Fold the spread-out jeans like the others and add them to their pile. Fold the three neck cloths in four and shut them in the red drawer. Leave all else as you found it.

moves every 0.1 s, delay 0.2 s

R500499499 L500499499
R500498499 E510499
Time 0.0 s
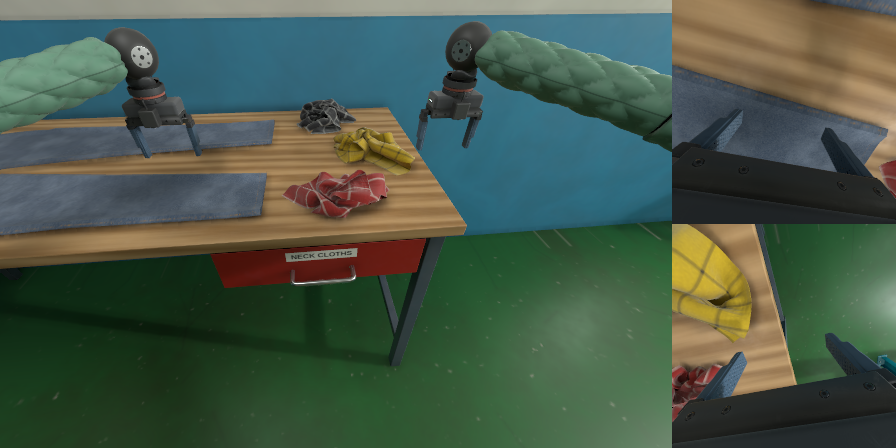C542 R567584416500600500600500509110e656547329 L398586409500600500600500509110e329548305 E495541

E534496
L500498499 E567492
E599489
E620487
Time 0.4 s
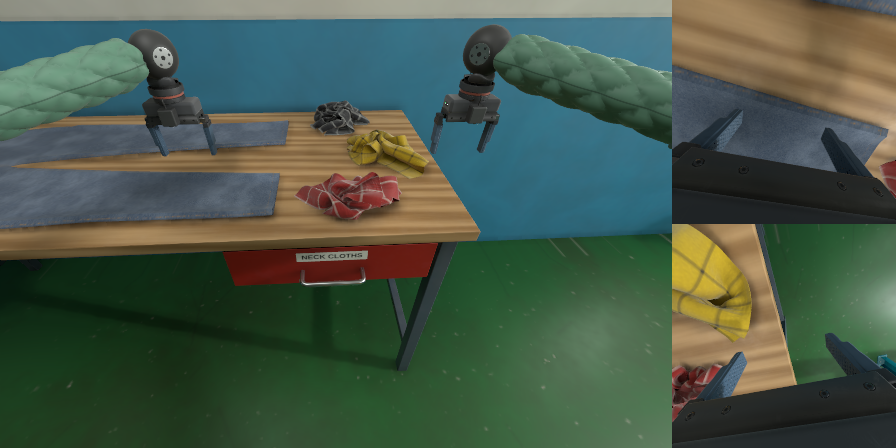C541 R581584410500600500600500501110e664547316 L413586417500600500600500501110e336548318 E499540

E627486
E618487
E592489
E556493
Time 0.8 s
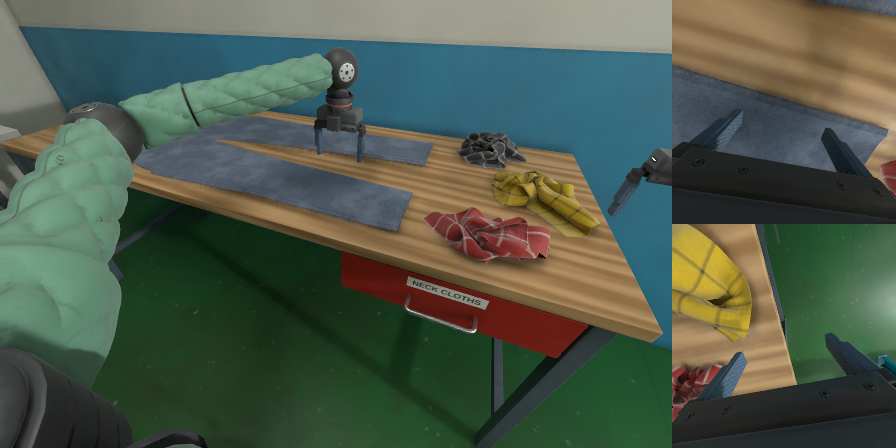C538 R660585347500600500588500452110e686548224 L515587434500600500588500452110e400549385 E528537

hold
hold
hold
hold
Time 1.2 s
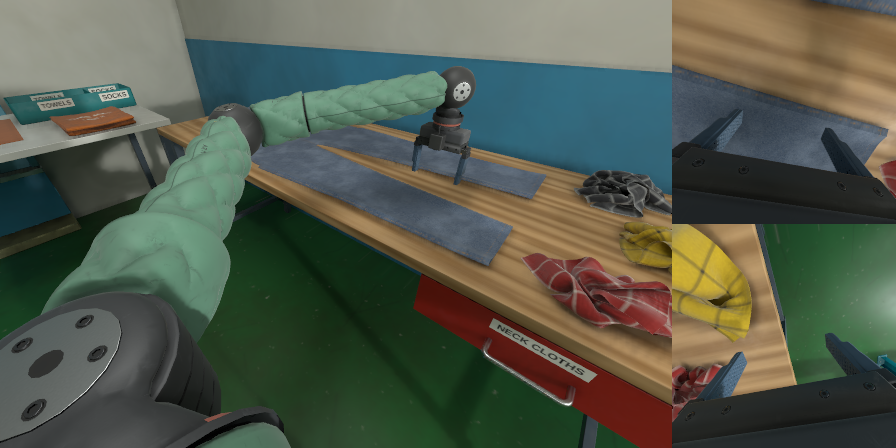C536 R684586303500600500573500432110e679549177 L566588423500600500573500432110e442550404 E543535

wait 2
E502500
E518494
E547483
E581471
E608461
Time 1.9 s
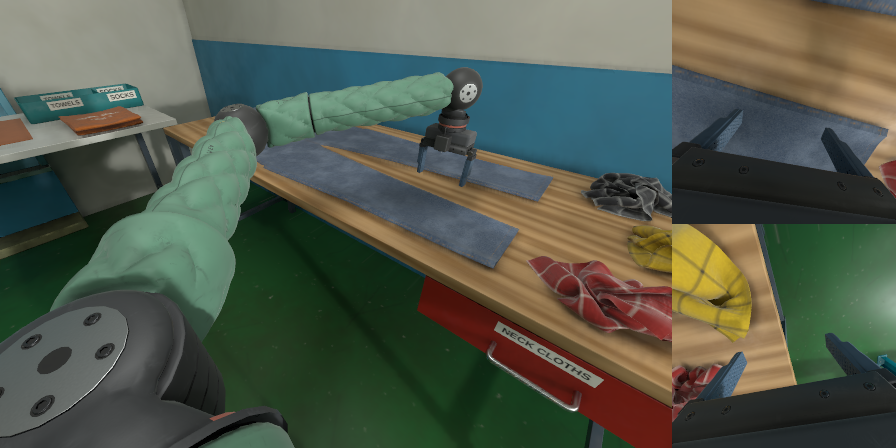C536 R686586298500600500572500430110e678549173 L571588421500600500572500430110e446550405 E544535

E621457
E615459
E592467
E557479
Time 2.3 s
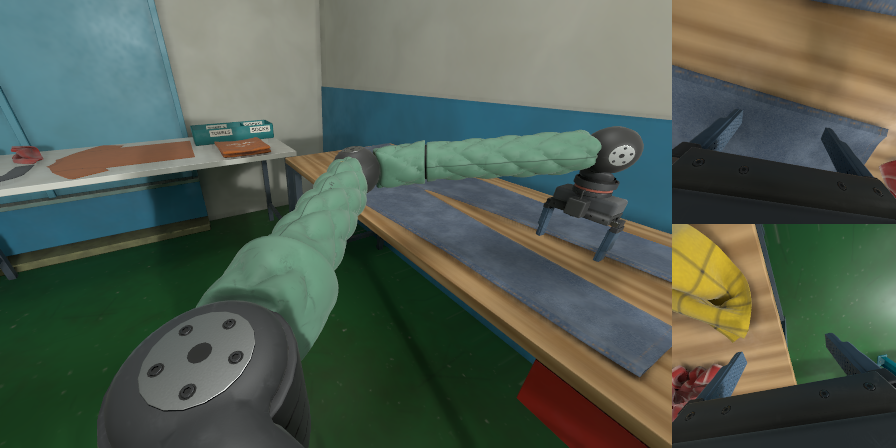C527 R699590218500600500538500408110e642553106 L642592376500600500538500408110e521554411 E567527

hold
hold
hold
hold
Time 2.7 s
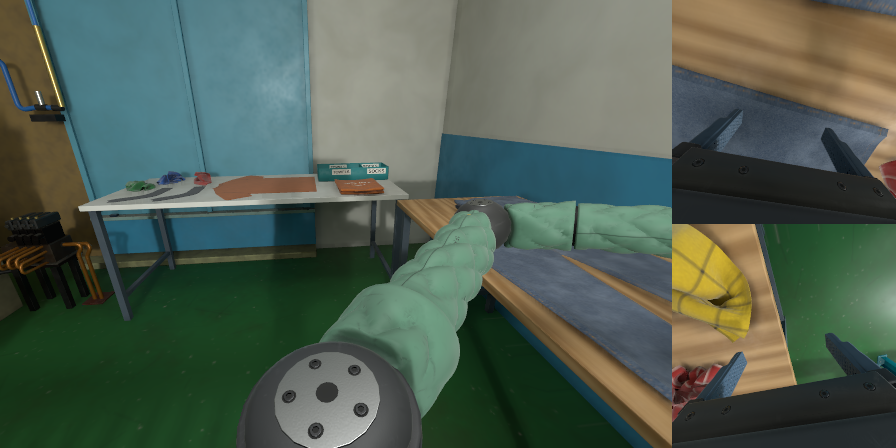C521 R687593157500600500509500400110e599555068 L680594325500600500509500400110e576556395 E585520

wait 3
R499497500 L499496500
R499493500e505496504 L499493500e505497496
R499488500e505491504 L499488500e505491496
R499484500e505488504 L499484500e505488496
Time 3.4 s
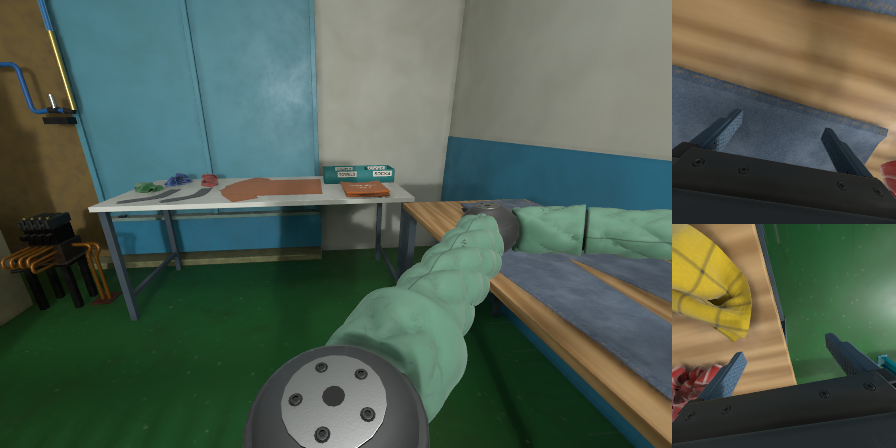C520 R686593153500600500507500400110e596555066 L682594322500600500507500400110e579556393 E586520

R498482500e505485504 L498481500e506486495
R499478500e505481504 L499478500e505481496
R499474500e505479505 L499475500e505478496
R499472500e505480505 L499472500e506480496
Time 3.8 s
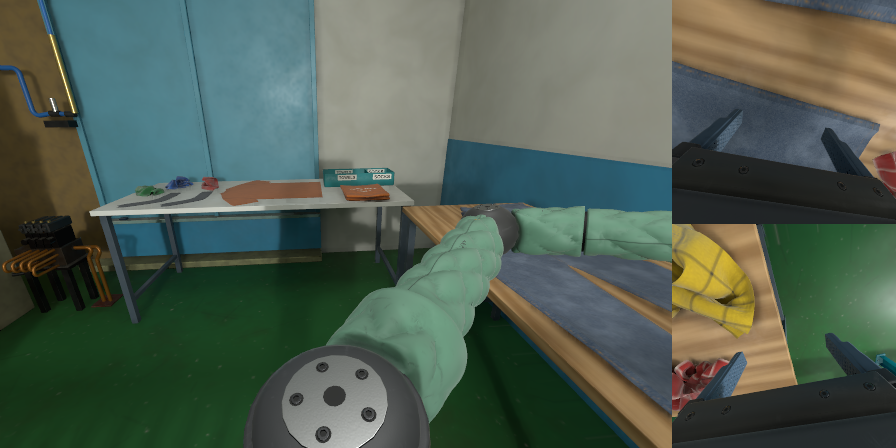C520 R686593153500600500507500400110e596556066 L682595322500600500507500400110e579557393 E586520

R499474500e505482505 L499474500e506483496
R499477500e505482505 L499478499e506481496
R499479500e505482505 L499479499e506482496
R499479500e505482505 L499478500e506482496
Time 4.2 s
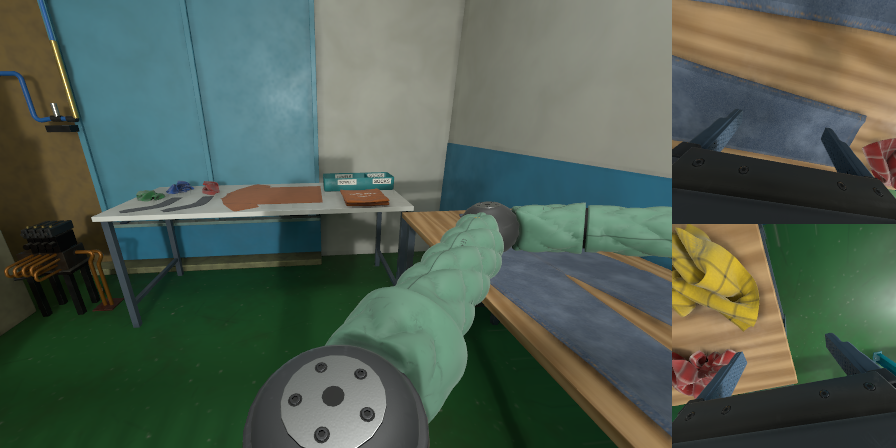C520 R685591153500600500507500400110e596554066 L682593322500600500507500400110e579555393 E586520

R499479500e505482505 L499479500e506482496
R499478500e505482505 L499479500e506483496
R499479500e505482505 L499479500e506483496
R499479500e505482505 L499479500e506483496
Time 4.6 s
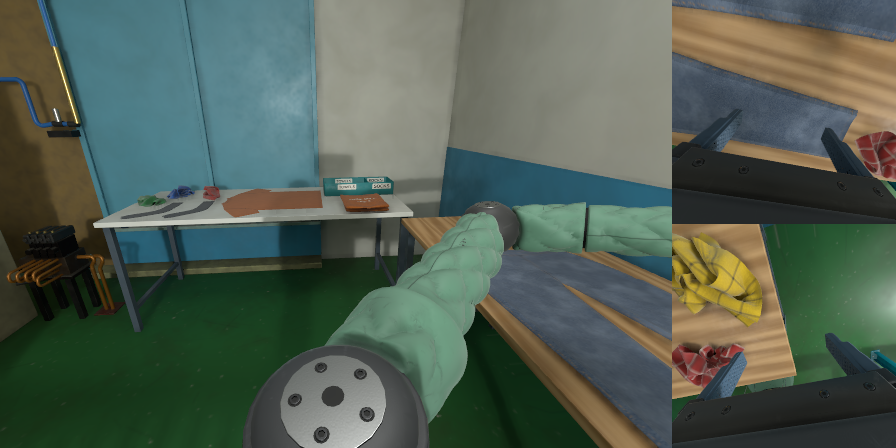C520 R685591153500600500507500400110e596555066 L682593322500600500507500400110e579556393 E586520

R499480500e505483505 L499480500e506483496
R499479500e505483505 L499480500e506483496
R499480500e505484505 L499480500e506484496
R499479500e506483505 L499479500e506483496
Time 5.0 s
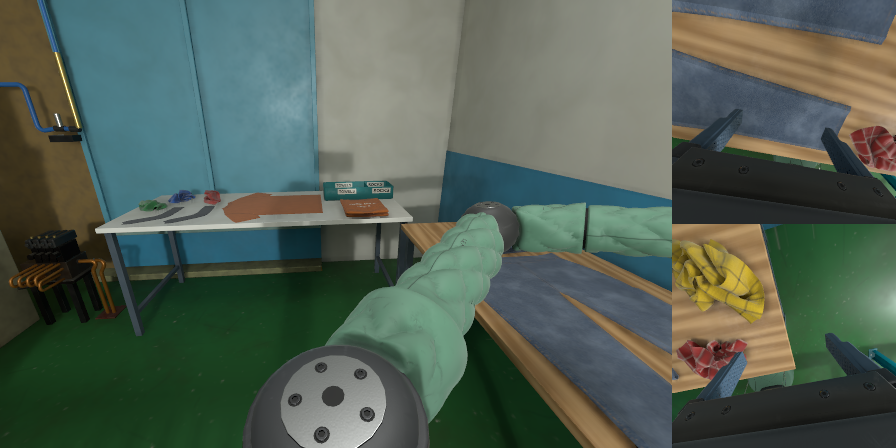C520 R685591153500600500507500400110e596555066 L682593322500600500507500400110e579556393 E586520

R499478500e506482505 L498478500e506482496
R499476500e505480505 L498476500e506480496
R498477500e505481505 L499476500e507480495
R498479500e506483505 L499479500e507483495
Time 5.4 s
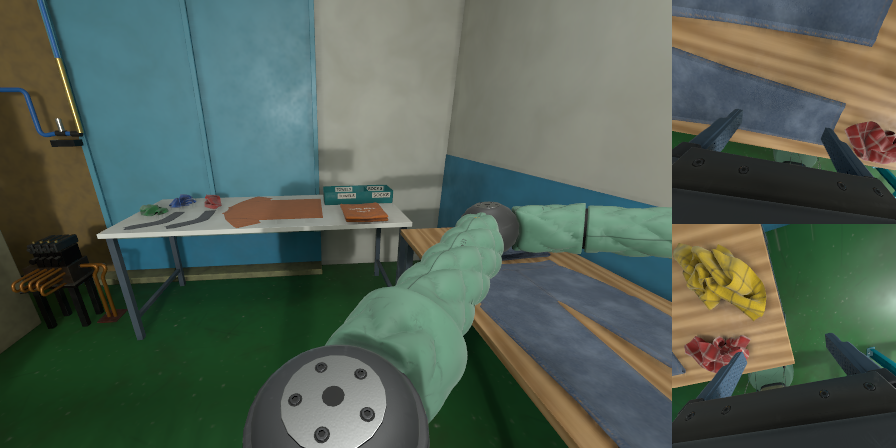C520 R685591153500600500507500400110e595555066 L682593322500600500507500400110e578556394 E586520

R499479500e506482505 L499479500e506483495
R499479500e506482505 L499480500e506483495
R499480500e506483505 L499480500e506484495
R499480500e506483505 L499479500e506483495
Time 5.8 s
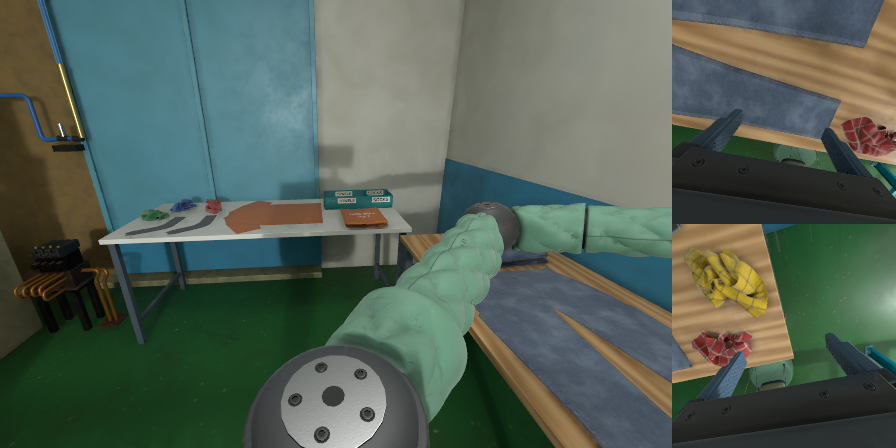C520 R685591153500600500507500400110e595555066 L682593322500600500507500400110e578556394 E586520

R499478500e506482506 L499478500e507482495
R498480500e506485505 L498481500e506485495
R499481500e506485505 L498481500e507485495
R499480500e506483506 L499479500e507482496
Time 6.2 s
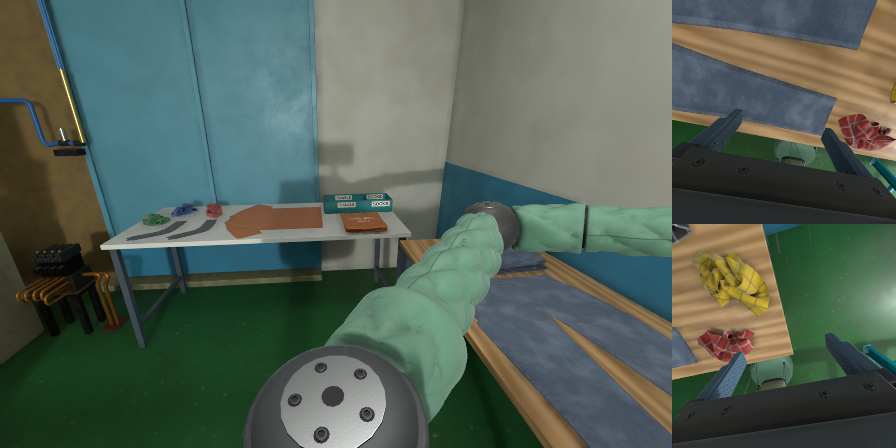C520 R685591153500600500507500400110e595555065 L682593322500600500507500400110e578556394 E586520

R499477500e506480505 L499478499e507481495
R498479500e506480505 L498479499e507481495
R498483500e506482505 L498483500e506483495
R499487500e506488506 L499487501e506487496
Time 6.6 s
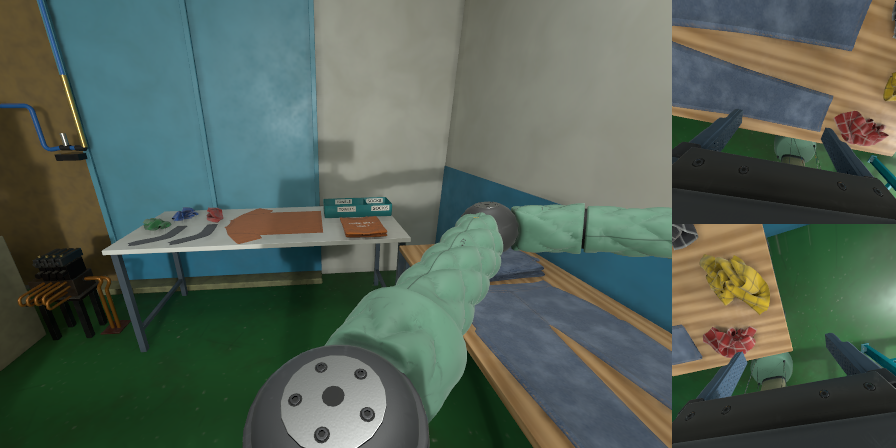C520 R685592153500600500507500400110e595555065 L682593322500600500507500400110e578556394 E586520

R499491500e507495506 L499491500
R499495501e507499506 Le508500494
hold
hold
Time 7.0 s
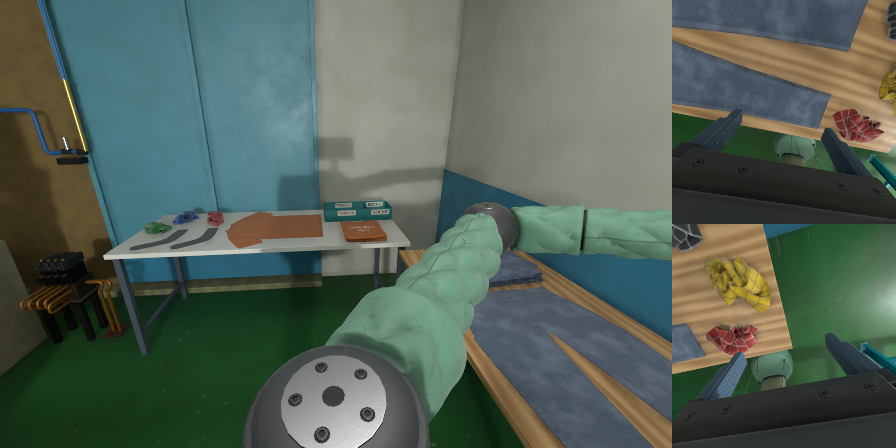C520 R685593153500600500507500400110e595556065 L682595322500600500507500400110e578556394 E586520

hold
hold
E499501
E487506
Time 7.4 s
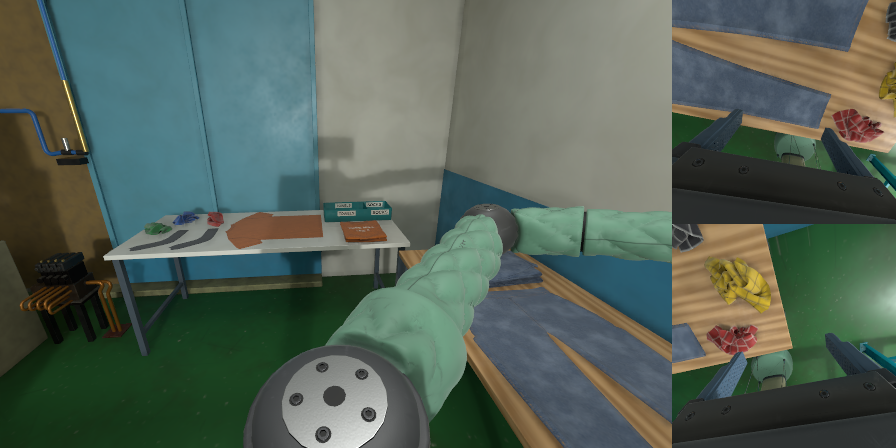C520 R685593153500600500507500400110e595556065 L682595322500600500507500400110e578557394 E586520

E462515
E429528
E397541
E372551
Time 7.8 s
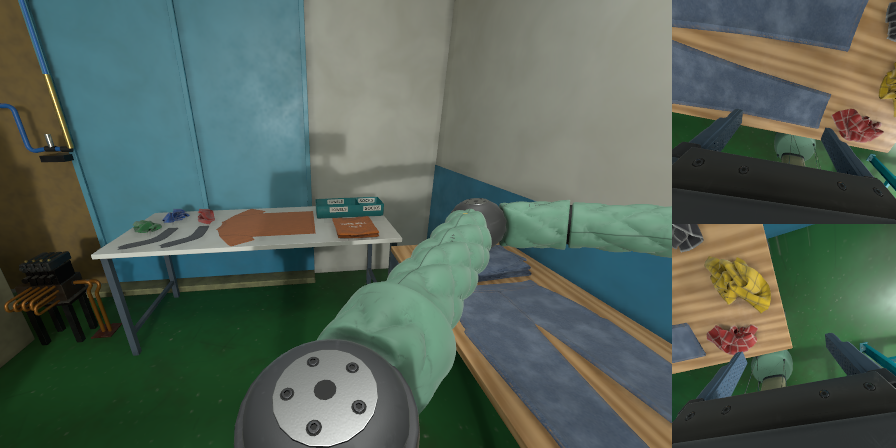C522 R689593163500600500512500401110e603555071 L676595331500600500512500401110e569557398 E583521

E356558
E350560
E356558
E372551
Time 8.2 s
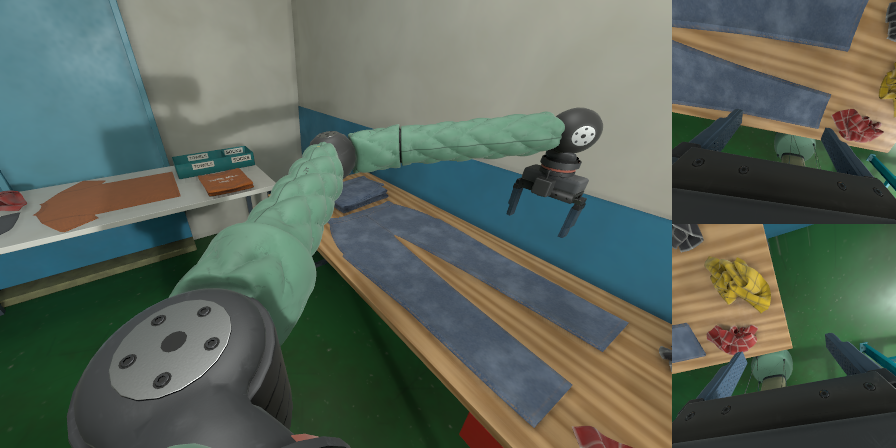C533 R695588263500600500558500419110e665551141 L604590404500600500558500419110e478552411 E554533

E400540
E435526
hold
hold
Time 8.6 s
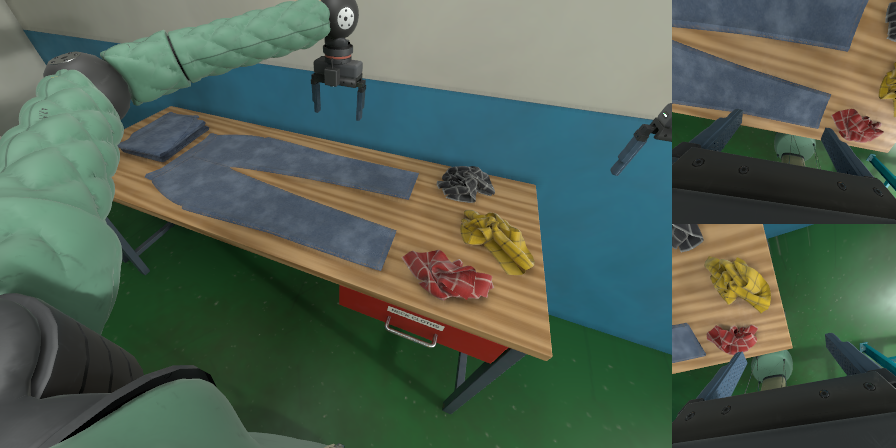C547 R643583367500600500593500464110e685545248 L490584435500600500593500464110e380546372 E521546

hold
hold
hold
hold
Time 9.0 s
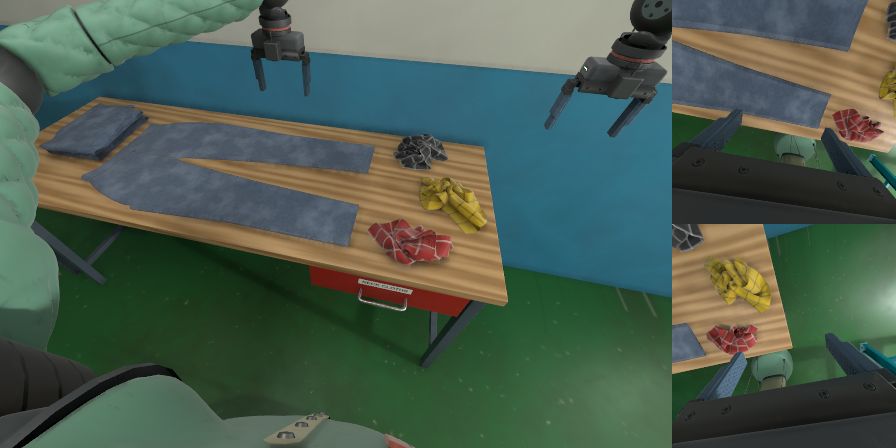C549 R626582383500600500597500475110e681544270 L465583433500600500597500475110e364545358 E514549

hold
B500501500
B500505500
B500510500
B500516500
B500521500
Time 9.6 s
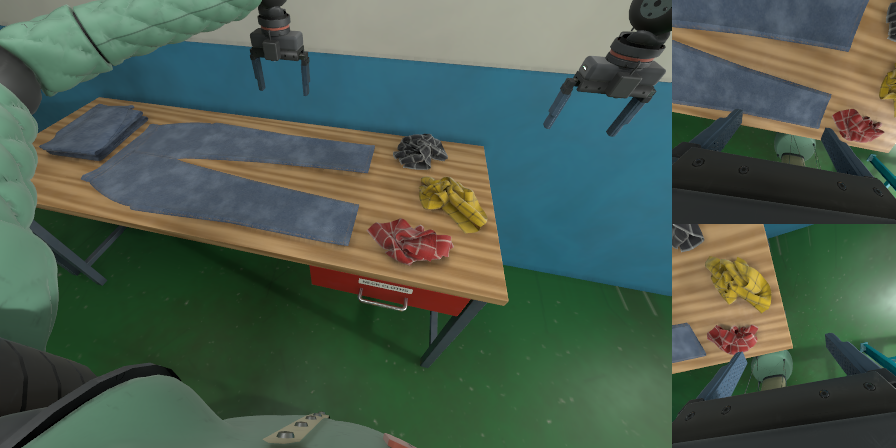C549 R626582383500600500597500475110e681544270 L465583433500600500597500475110e364545358 E514549

B500526500
B500530500
B500534499
B500539500
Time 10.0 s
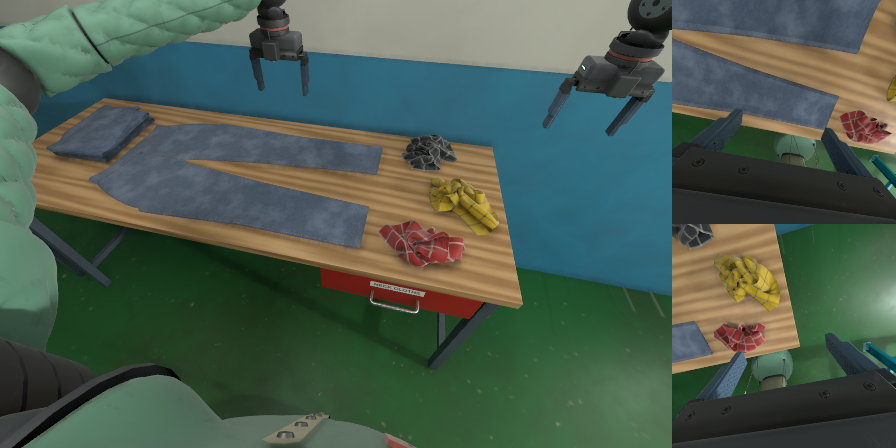C549 R626582384500600500597500475110e682544270 L465583433500600500597500475110e365545357 E514549

B500544500
B500547500
B500550500
B500554500
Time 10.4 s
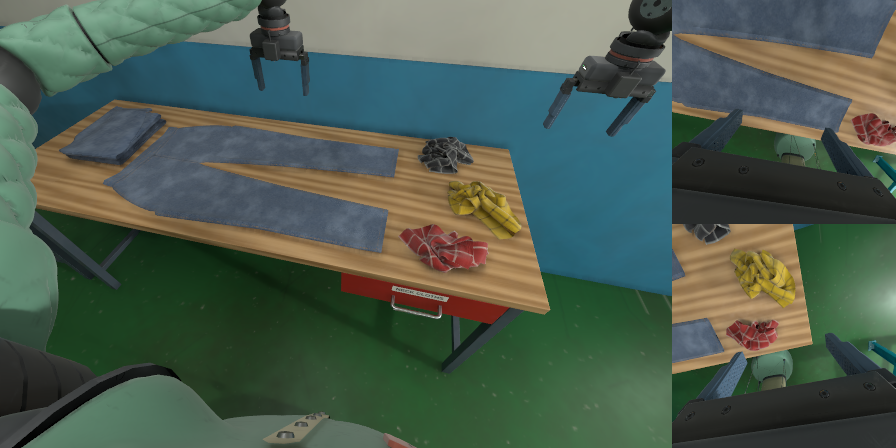C549 R626582383500600500597500475110e683544270 L465583433500600500597500475110e366545357 E514549

B500557500
B500558500
B500560500
B500561499
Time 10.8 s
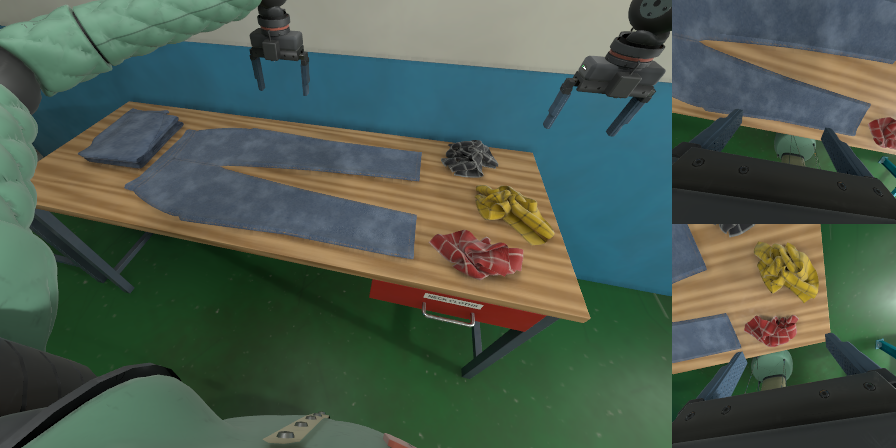C549 R626582383500600500597500475110e684544270 L465583433500600500597500475110e367545357 E514549

B500562499
B500564500
B500563500
B500564500
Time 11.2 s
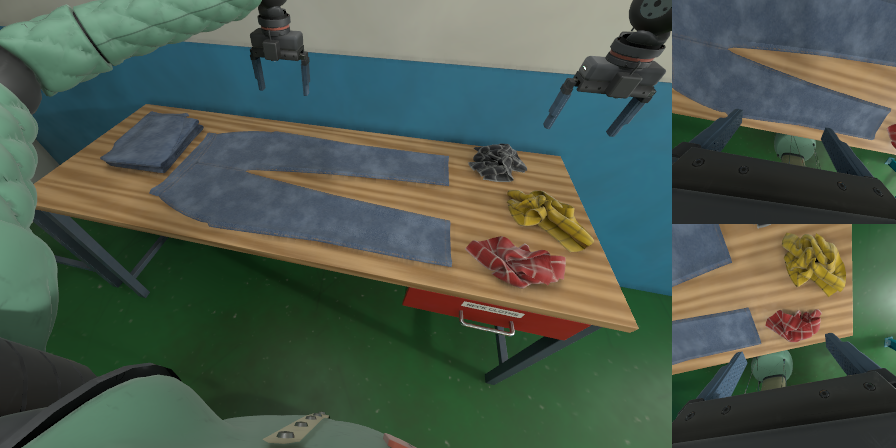C549 R626582383500600500597500475110e684544269 L465583433500600500597500475110e367545357 E514549

B500563500
B500562500
B500560500
B500559500
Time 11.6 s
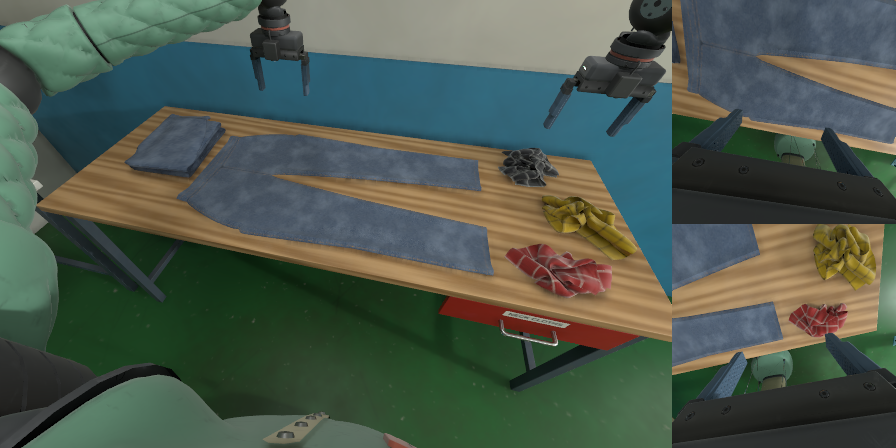C549 R626582383500600500597500475110e685544269 L465583433500600500597500475110e368545357 E514549

B500556500
B500553499
R502499498 B500551499
B500548500
